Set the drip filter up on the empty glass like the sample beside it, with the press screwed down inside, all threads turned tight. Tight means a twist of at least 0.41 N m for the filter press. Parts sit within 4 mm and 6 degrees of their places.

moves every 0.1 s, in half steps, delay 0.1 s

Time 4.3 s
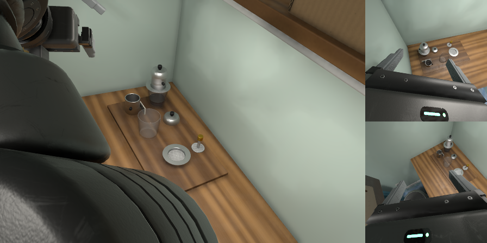C541 R454563355491567573599497515110e493530254 L455577458574566515507516401110e410495400

hold
R500504500 L500504500
R500512500e500512500 L500512500e500512500
R500524500e500524500 L500524500e500526500
R500538500e500538500 L500538500e498538499
R500548500e502546501 L500548500e502546501
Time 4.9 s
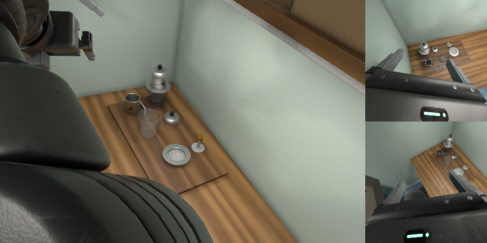C541 R454565355491567573599497515110e493532254 L455579458574566515507515401110e411497401

R500556500e502552501 L500556500e503552505
R500554500e502552501 L500554500e505550504
R500550500e502550501 L500550500e502548501
R500546500e500546500 L500546500e500546500
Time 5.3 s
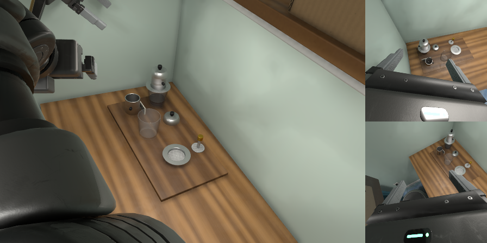C541 R454575355491567573599497515110e493542254 L455590458574566515506515401110e411507401

R498546499e500546500 L498546499e500546500
R498542499e500544500 L498542499e498544499
R500544500e500544500 L500544500e500544500
R500542500e500542500 L500542500e498544499
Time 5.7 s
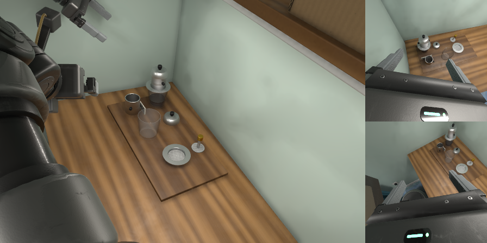C541 R454584355491567573599497515110e493551254 L455599458574566515506515401110e411515401

R500544500e500544500 L500544500e500546500
R500544500e500544500 L499544502e500546500
R500544500e500544500 L500544500e500544500
R500544500e500544500 L500544500e498544499
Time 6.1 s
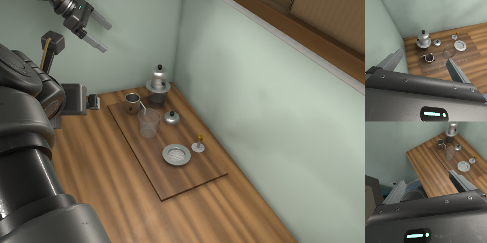C541 R454592355491567573599497515110e493559254 L455606458574566515507515401110e411524401

R500544500e500544500 L500544500e498544499
R500544500e500544500 L500544500e500546500
R500544500e500544500 L500544500e500544500
R500540500e500542500 L500540500e497542497
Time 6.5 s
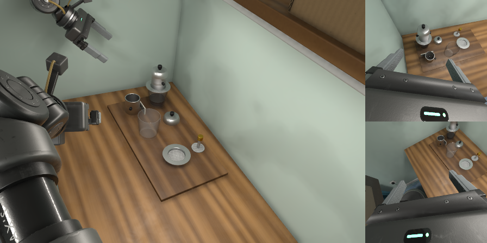C541 R454602355491567573599497515110e493568254 L455616458574566515507516401110e411533401

R500530500e496536499 L500530500e494538492
R497518500 L498516499e495526493
R497506500
L498500499
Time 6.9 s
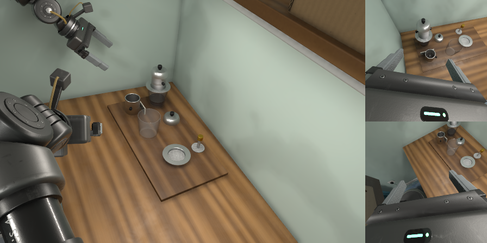C541 R454608355491567573599497515110e493575254 L455622458574566515507515401110e410540400

hold
hold
hold
B500500499
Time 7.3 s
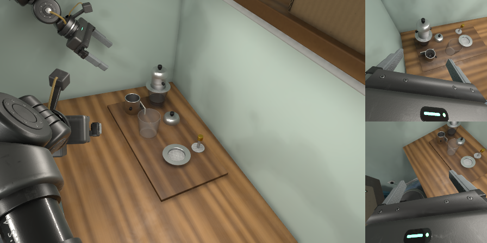C541 R454608355491567573599497515110e493575254 L455622458574566515507516401110e411540400

B500500493
B500500481
R501500498 B500500466
L503500497 B500500452
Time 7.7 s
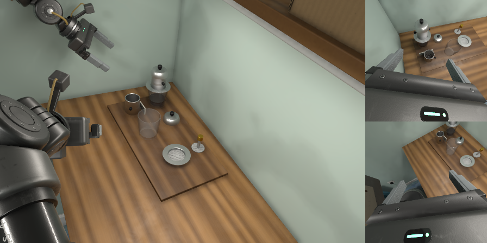C541 R454608354493568573599497513110e491575252 L458622457574566514504515401110e412540399

R502500494 L504500495 B500500442
B500500433
L501500498 B500500426
R498500499 B500500423
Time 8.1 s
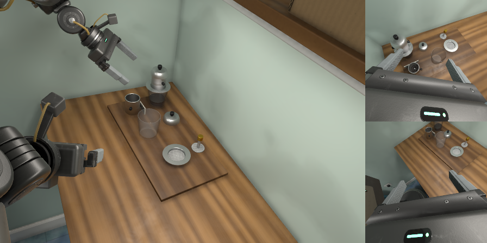C541 R459608338505567574600497496110e479575231 L479622439575566502489515402110e424540390

B500500421
B500500424
B500500428
B500500435
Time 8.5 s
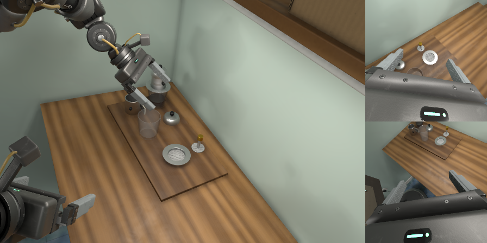C541 R460608315521567571597497474110e456575207 L503622409574566485467516407110e439540374

B500500446
B500500457
L497500503 B500500470
R500500503 B500500485
